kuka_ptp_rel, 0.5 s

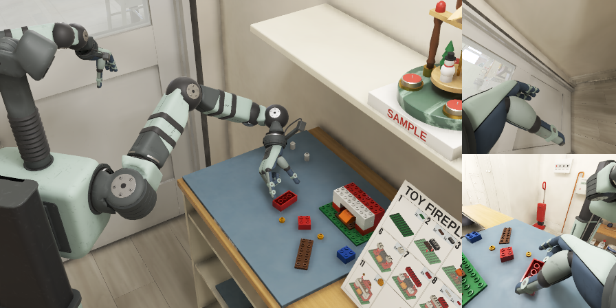R joints 118 5 -39 80 49 -83 144, 319 -529 71, -37 -58 -73, -85 53 0, 52, tips 13 -4 105, 12 83 105, 5 37 62, -9 34 56. L joints 155 10 53 93 57 -26 -8, 516 59 234, 0 0 -100, -100 0 0, 81, tips 13 10 103, 18 -89 104, 3 -89 105, -11 -90 102. Torso joints 647. Base. Camera -806 -761 1063, 75 25 -61, 28 -96 -5

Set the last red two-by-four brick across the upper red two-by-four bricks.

R: PTP_REL {A1 -1.34, A2 1.12, A3 3.14, A4 -0.82, A5 0.92, A6 1.08, A7 2.01}
R: GRIP(51.6)
